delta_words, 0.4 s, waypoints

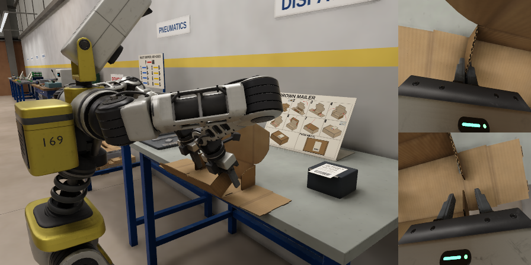R 95 380 908, 39 87 31, 62 0 -79, 45. L -12 405 1146, 30 93 22, 59 0 -81, 2. Base. Camera 431, 0 23 97, 100 2 0

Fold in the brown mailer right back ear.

R right 12 down 21 away 11 tipaway 0 L left 1 down 5 tipnear 1 tipleft 1 close 2 B500500500
